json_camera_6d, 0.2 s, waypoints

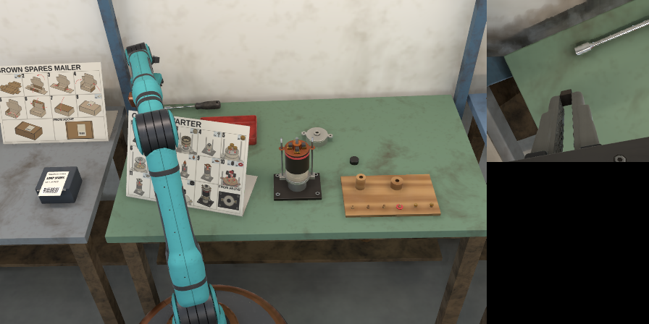R -355 -249 2205, 10 60 79, 98 8 -18, 11. Base. Camera 1391, -7 -73 -68
{"arm": {"position": [-0.355, -0.249, 2.205], "rotation": [0.175, -0.796, 0.580, 0.980, 0.082, -0.184], "gripper": 0.011}, "base": [0.000, 0.000, 0.000]}

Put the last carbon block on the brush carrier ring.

{"arm": {"position": [-0.308, -0.250, 2.154], "rotation": [0.423, -0.750, 0.508, 0.895, 0.258, -0.365], "gripper": 0.000}, "base": [0.000, 0.000, 0.000]}
